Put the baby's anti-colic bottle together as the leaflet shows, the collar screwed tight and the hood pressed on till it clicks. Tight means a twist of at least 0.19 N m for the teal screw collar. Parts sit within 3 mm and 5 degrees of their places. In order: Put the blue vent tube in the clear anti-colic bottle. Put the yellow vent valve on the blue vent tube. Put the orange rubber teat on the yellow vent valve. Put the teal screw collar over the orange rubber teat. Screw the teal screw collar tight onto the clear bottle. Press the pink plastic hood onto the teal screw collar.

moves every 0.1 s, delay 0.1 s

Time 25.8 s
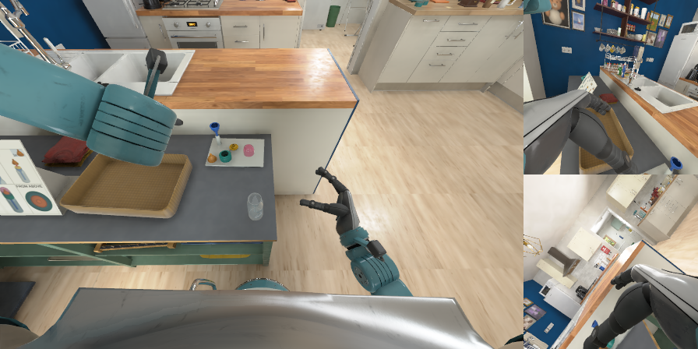C554 R532598312416487553553503585096t515488623i521606624m504606625e582601199 L437559329499565576600504498096t515512623i521394624m504394625e399505290

hold
Lm500502500
Li498500500m500519499
Li496500500m500544485
Li495500500m501556462
Lm502543456
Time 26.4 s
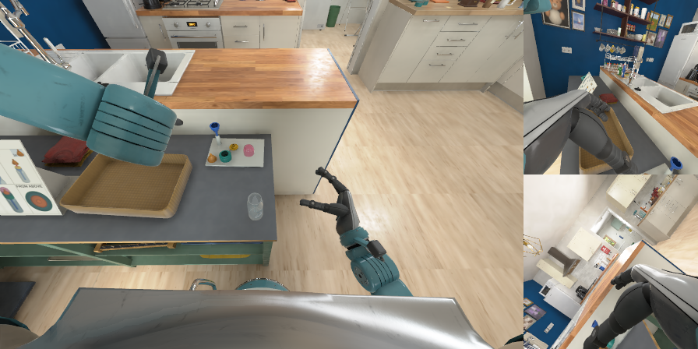C554 R532598312416487553553503585096t515488623i521606624m504606625e582601199 L437559329499565576600504498087t515512623i519395624m504426618e399505290

Li498500500m502519467
Lm501505486
Lm500502493
Li499501500m500500495
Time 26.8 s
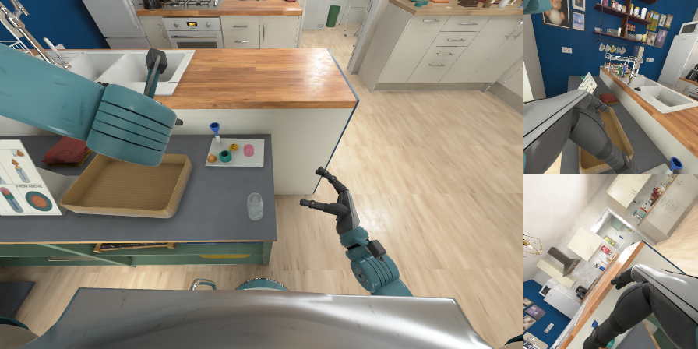C554 R532598312416487553553503585096t515488623i521606624m504606625e582601199 L437559329499565576600504498072t515512623i516395624m506456579e399505290

R497507502502500500500t500505501i500495501m500495500 L501502504499496496500t500494501i499506501e502497500
R492517504504500500500 L502505511497491491500t500489501i500511501e506491499
R484527506504499496500i500495501m500495500 L503508518495485485500t500488501i500514501e510486498
R475536507502496490500t500506500i500495500m500495500 L504509521493480479500t500487500i500513500e510487498
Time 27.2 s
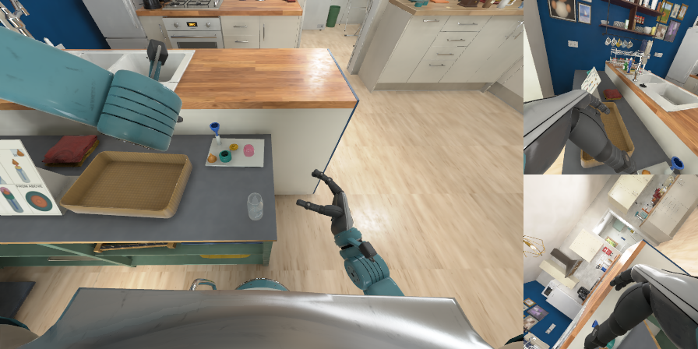C554 R530603313416486552553500585094t515492624i521601625m504602625e581602200 L438561332498567574600495507060t515504624i515404625m506456574e400504290

R467539507499493484500m500495500 L505509520493477477500t500494501i500506501e505497501
R463538506495490480500t500507501i500497500m500498500 L505509517493476476500t500477499i501521499m500500498e500507504
R469526504491488477500t500519501i500489501m500493500 L503510514493475477500t500496500i500501500m500501500
R479508500487487477500t500499500i500501500m500499500 L502509512494475478500t501485499i501514499m500500499
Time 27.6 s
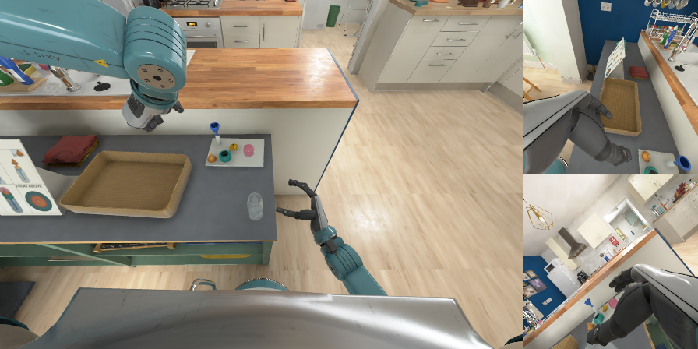C554 R515620315410509542541491591083t515499625i521596625m504598625e579607209 L440565339498575566584465542035t515488625i516421626m506456573e403502290

R492493495486489480500i500502500 L503509512494475478500t500507500i499491500m500500501
R502484492488491484500t500490499 L503509512494475477500
R505485492492493489500 L502509512494475477500
R503492495496496495500 L502509512494475478500
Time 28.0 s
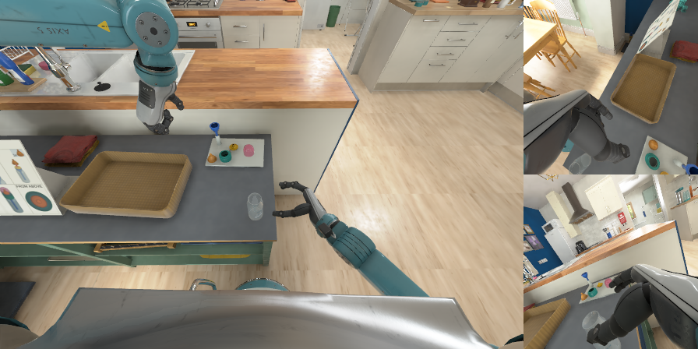C554 R512618313411539524525498597083t515498624i521596626m504596625e594603221 L441570344501581558546448572039t515490625i515416626m506456574e400508292

L502508513494475478500
L502508513494475478500
R500499500500500500500 L502509513493475478500
L501509513493474478500
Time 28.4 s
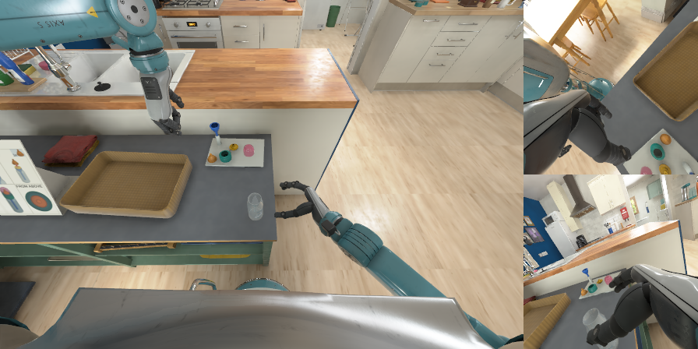C554 R513617312412542521523500597084t515498624i521596626m504596625e599601224 L442574350507585552498448586042t515492625i515414626m506456574e397515293

R500500500 L501509513493474477500
L501508513493475477500
L501508513493475478500
L501508514493475478500
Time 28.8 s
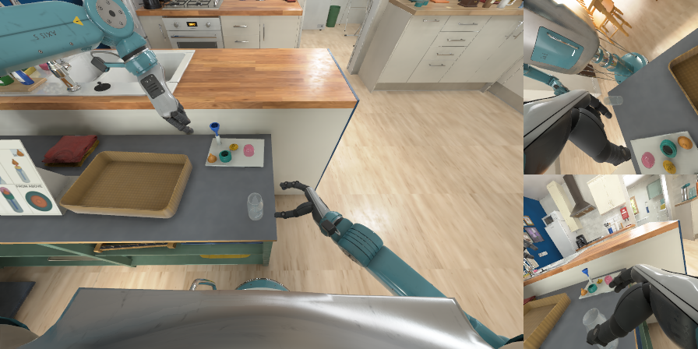C554 R513617312412542521523500597084t515498624i521596626m504596625e599601224 L443577355517587547450467580042t515492625i515414626m506456574e394524293

L501509514493475478500
L501509514492475478500
L501508515492476477500
L500508515492475477500
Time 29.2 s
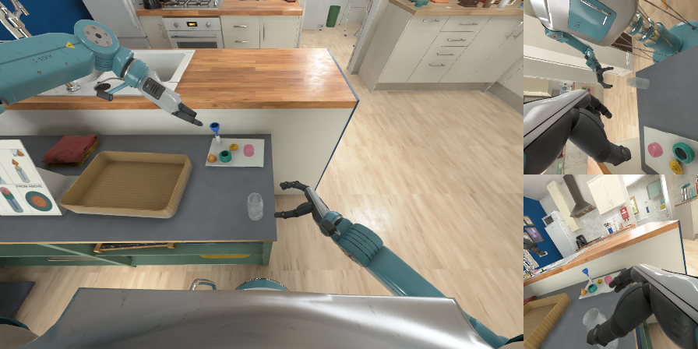C554 R513617312412542521523500597084t515498624i521596626m504596625e599601224 L444581361528585545417498556042t515492625i515414626m506456574e389532291

L500508515492475478500
L500508515491476478500
L500506512494482483500
L500503505498492492500
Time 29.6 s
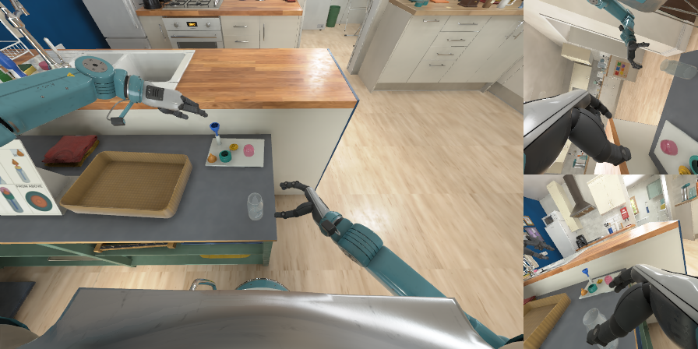C554 R513617312412542521523500597084t515498624i521596626m504596625e599601224 L444584367538580546408528526042t515492625i515414626m506456574e386542288

hold
L500500500500500500500
hold
hold
L500502504498494494500
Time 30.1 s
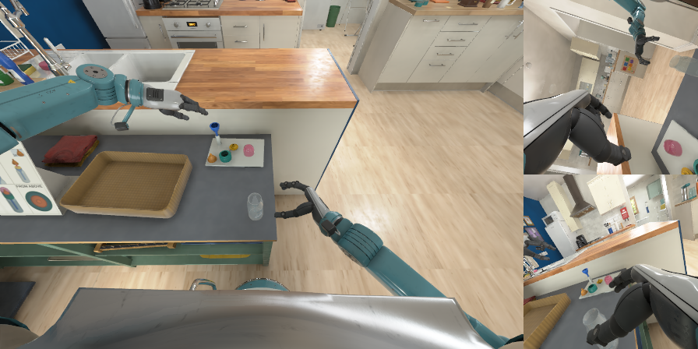C554 R513617312412542521523500597084t515498624i521596626m504596625e599601224 L444584369540579547408535518042t515492625i515414626m506456574e385544286

L500505510494484485500
L499508515491477479500
L500508517490476478500
L500508516490476478500
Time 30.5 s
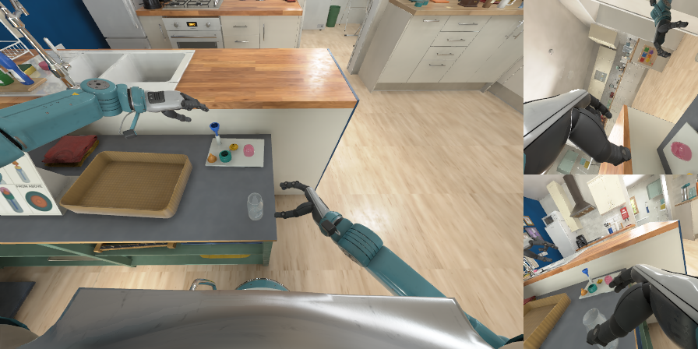C554 R513617312412542521523500597084t515498624i521596626m504596625e599601224 L444586373544575550415553497042t515492625i515414626m506456574e384549284

L500507515491475478500
L500506514491474479500
L500506514490473480500
L501505512489472481500
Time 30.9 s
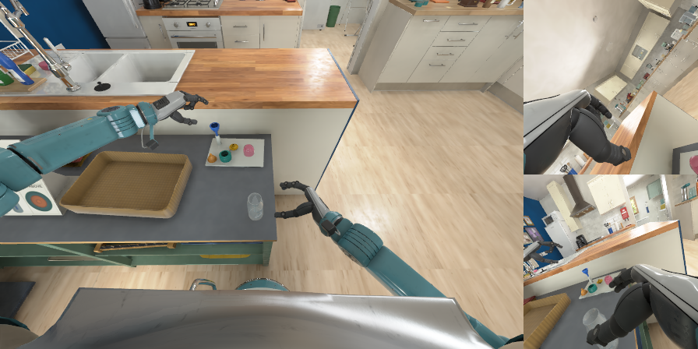C554 R513617312412542521523500597084t515498624i521596626m504596625e599601224 L445589380548567556444573461042t515492625i515414626m506456574e383559280

L501503510489472483500
L498501508488472484500
L495500507487472484500
L492499505487472484500
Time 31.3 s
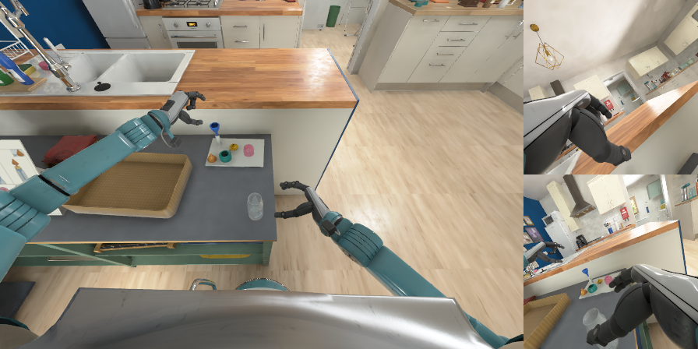C554 R513617312412542521523500597084t515498624i521596626m504596625e599601224 L444590385541566563486573433042t515492625i515414626m506456574e387574275

L491498504487472484500
L489497503487472484500
L489497502487472483500
L488497502487472483500
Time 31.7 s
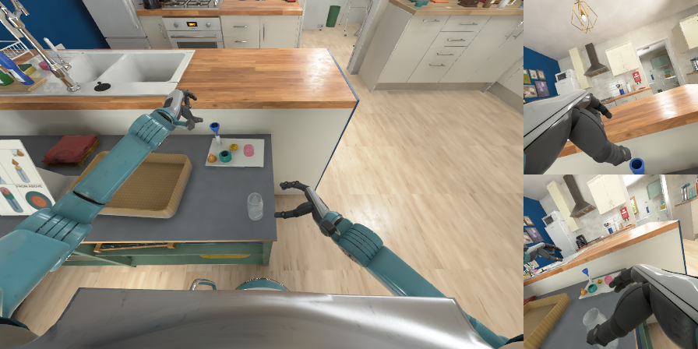C554 R513617312412542521523500597084t515498624i521596626m504596625e599601224 L440590386532570564532555423042t515492625i515414626m506456574e398587274

L486496501487473483500e527503516
L485496501487473482500e525497519
L484496501487473482500
L486496500487476485500
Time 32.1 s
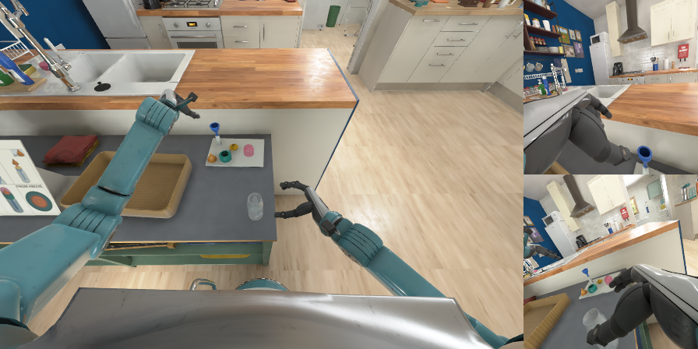C554 R513617312412542521523500597084t515498624i521596626m504596625e599601224 L433590386526575561572526436042t515492625i515414626m506456574e410589280

L490496499489480488500
L494497499493486492500
L497498499497493496500
L499499499499497498500
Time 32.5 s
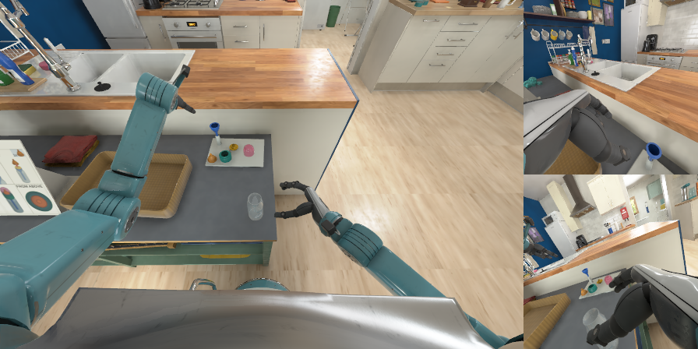C554 R513617312412542521523500597084t515498624i521596626m504596625e599601224 L428589386524579556591502458042t515492625i515414626m506456574e418586287

hold
hold
B500501498
B502510487
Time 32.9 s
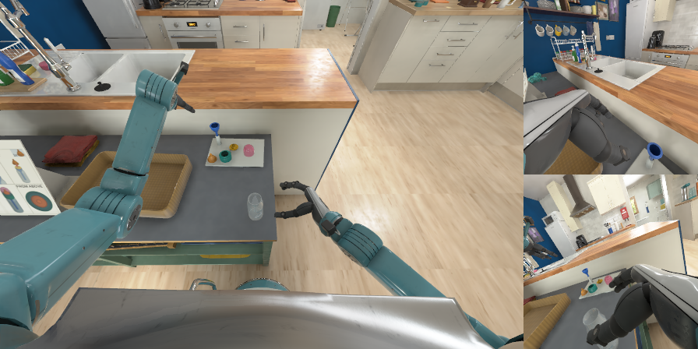C554 R513617312412542521523500597084t515498624i521596626m504596625e599601224 L428589386524579556592500461042t515492625i515414626m506456574e419586288

B505523471
B507532459
B507532458
B505523469
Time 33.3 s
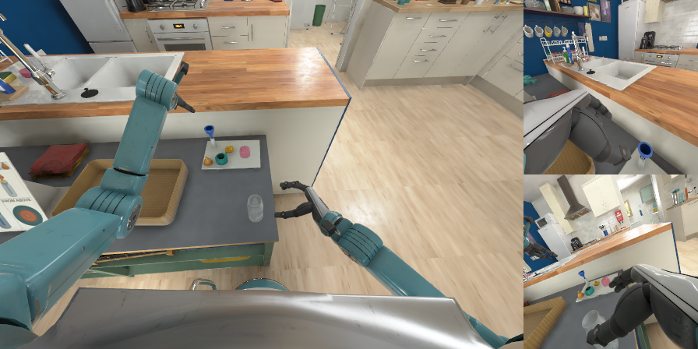C554 R513617312412542521523500597084t515498624i521596626m504596625e599601224 L428589386524579556592500461042t515492625i515414626m506456574e419586288

B502510487
hold
hold
hold
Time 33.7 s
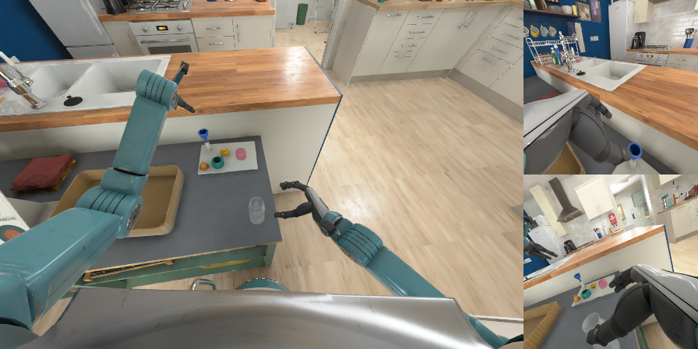C554 R513617312412542521523500597084t515498624i521596626m504596625e599601224 L428589386524579556592500461042t515492625i515414626m506456574e419586288

hold
hold
hold
R500501500 L500501500
R500505500e495508496 L500506500e509510500
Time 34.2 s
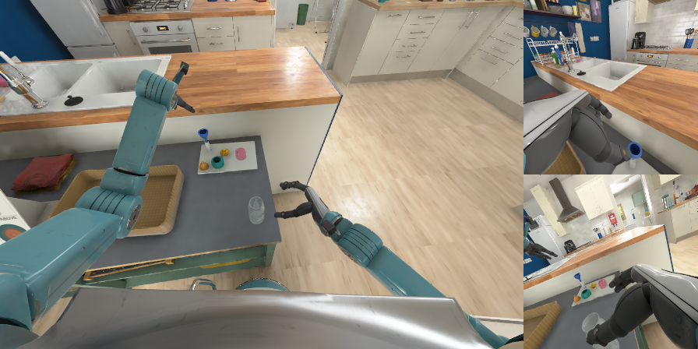C554 R513617312412542521523500597084t515498624i521596626m504596625e599601224 L428589386524579556592500461042t515492625i515414626m506456574e419586288

R500513500e490517492 L500514501e517522500
R500521500e488524490 L501522501e521530501
R500526501e488526491 L501527501e520532500
R500526500499500500500e489525492 L500527500e518531500
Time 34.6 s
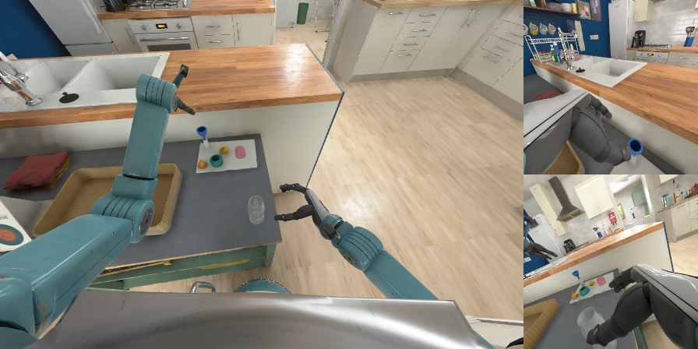C554 R513618310412542521523500597084t515498624i521596626m504596625e595601220 L428590384524580556592499461042t515492625i515414626m506456574e425588285

R500522500e492523494 L500522500500500500500e515528502
R500520500e493522496 L500520500e513526503
R500521500e494521495 L500521500e514526502
R500520500e493521495 L500520500e514525502
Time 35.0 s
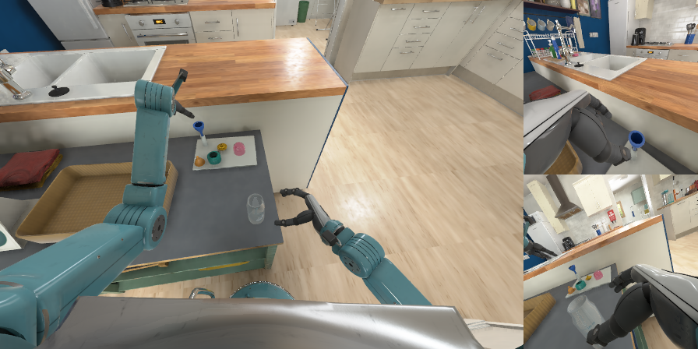C554 R513619306412543520523501597084t515498624i521596626m504596625e592602213 L428591380524579556592499461042t515492625i515414626m506456574e431592282

R500518500501500500500e493521495 L500518500e516525503
R500514500e492521495 L500514500e518523505
R500508500e492516495 Le518516505
Re495507497 L500500499
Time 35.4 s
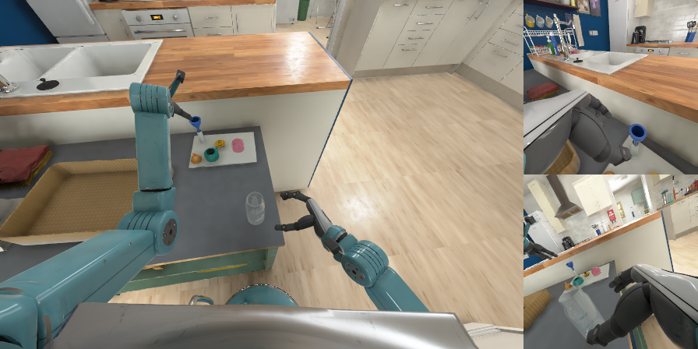C554 R513618303412542521523500597084t515498624i521596626m504596625e588603208 L428590377525579556592499460042t515492625i515414626m506456574e438594280

hold
hold
hold
L500503502
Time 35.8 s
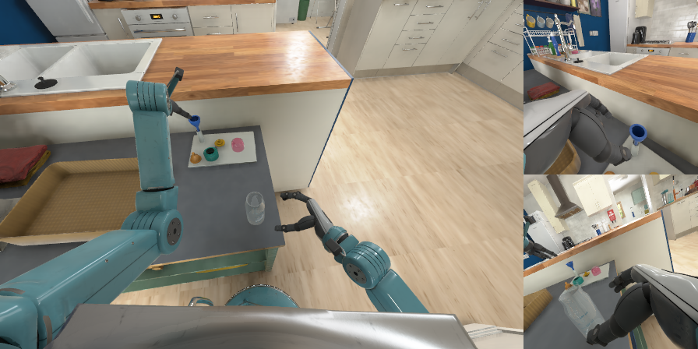C554 R513616302412542521523500597084t515498624i521596626m504596625e587603206 L428588376524579556592500461042t515492625i515414626m506456574e441594280

R500500500 L499510511e492498502
L498517522e482495506
L496522528500500501500e477491509
L496522527e478490510
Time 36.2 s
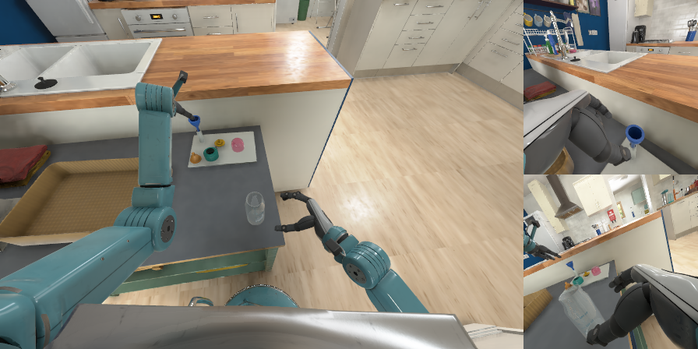C554 R513616302412542521523500597084t515498624i521596626m504596625e587603206 L428593382524580555592500461042t515492625i515414626m506456574e437593282

L497514517e484492507
L499506507e490496502
Le495498500
L500501500
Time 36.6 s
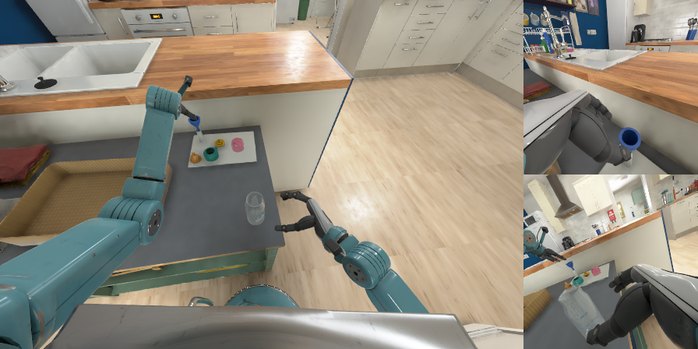C554 R513616302412542521523500597084t515498624i521596626m504596625e587603206 L427598389523580556592501461042t515492625i515414626m506456574e430590285

hold
hold
hold
R491504503
R482508506
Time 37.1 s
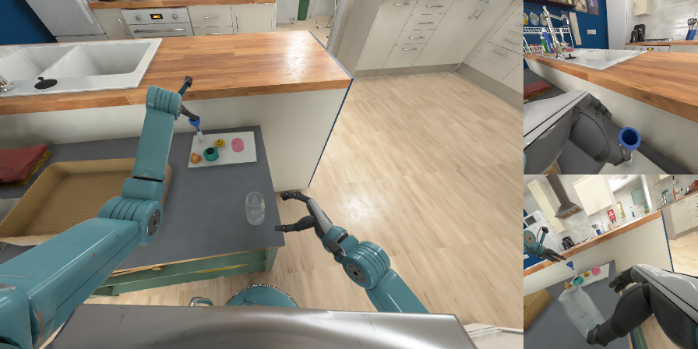C554 R513617302412542521523500597084t515498624i521596626m504596625e587603206 L427598389524580556592500461042t515492625i515414626m506456574e430589285

R476511507
R474512507
R474512506
R477511505
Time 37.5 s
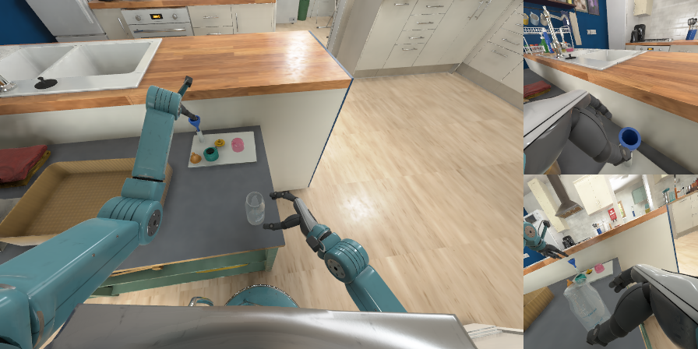C554 R503621305412542521523500597084t515498624i521596626m504596625e577607209 L426598389523580556592500461042t515492625i515414626m506456574e430590285

R482509504
R487506503
R492503502
R497502501
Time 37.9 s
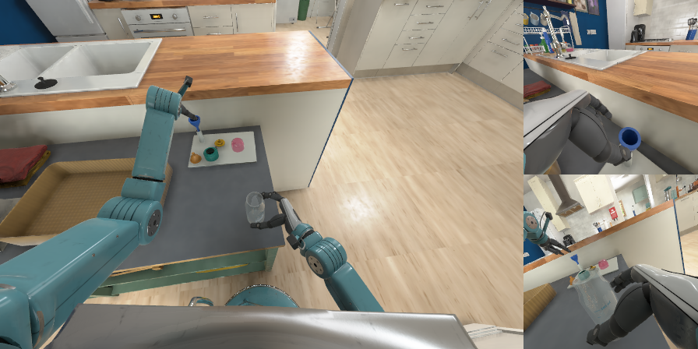C554 R495625307412542521523500597084t515498624i521596626m504596625e569609211 L426598389524580556592500461042t515492625i515414626m506456574e430589285

hold
hold
R500500500
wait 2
Rt500505500i500497500m500495500
hold
Rt500505500i500497500m500495500
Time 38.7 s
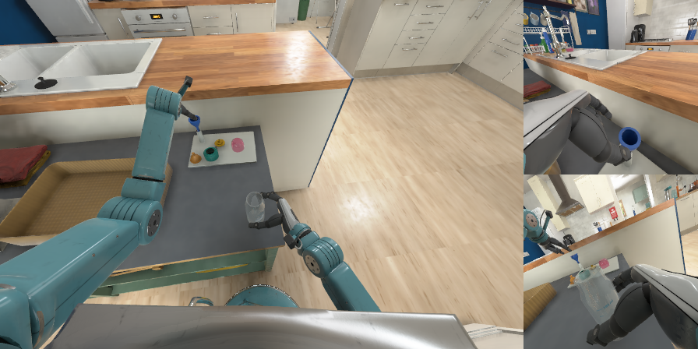C554 R494625307412542521523500597082t515498624i521596626m504596625e568610211 L427598389524580556592500461042t515492625i515414626m506456574e430590285

Rt500504500i500497500m500495500
Rt500504500i500497500m500495500
Rt500504500i500497500m500495500
Rt500504500i500497500m500495500
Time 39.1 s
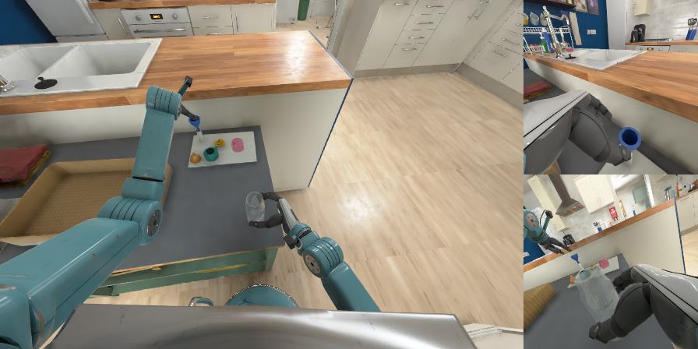C554 R494625307412542521523500597072t515504624i521592626m504590625e568610211 L427598389524580556592500461042t515492625i515414626m506456574e430590285

Rt500504500i500497500m500495500
Rt500504500i500497500m500495500
Rt500504500i500497500m500495500
Rt500504500i500497500m500495500
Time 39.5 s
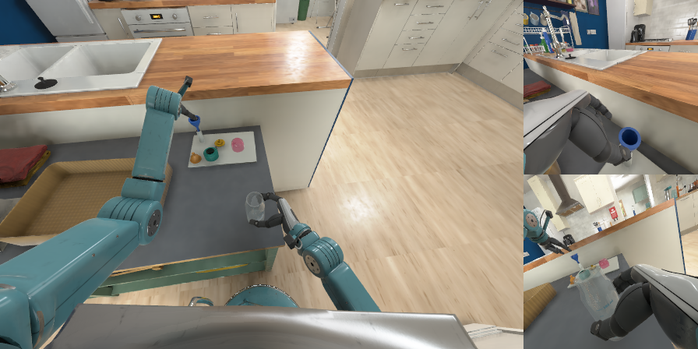C554 R494625307412542521523500597061t515509624i521588626m504583625e568610211 L426598389524580556592500461042t515492625i515414626m506456574e430590285

Rt500504500i500497500m500495500
Rt500499500i500496500m500501500
Rm500501500
Ri500496500
Ri500496500
Ri500496500
Ri500495500
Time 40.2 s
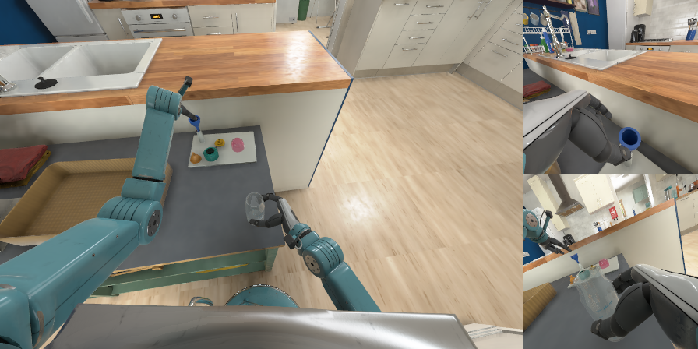C554 R494625307412542521523500597056t515509624i521581626m504581626e568610211 L426598389524580556592500461042t515492625i515414626m506456574e430590285

Rt500510499i500495499m500497499
Rt502528496i500484497m500490498
Rt503544488i499474493m500485496
Rt504546486i499471492m500485496
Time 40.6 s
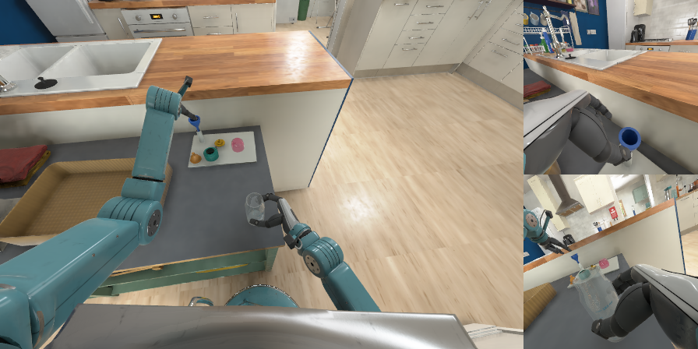C554 R494625307412542521523500597052t515512624i521579625m504580625e568610211 L426598389524580556592500461042t515492625i515414626m506456574e430590285

R499494501t504547484i499468490m500482495
R496485502500499500500
R488482508501498500500
R475487516500496500500i500468491m501483496
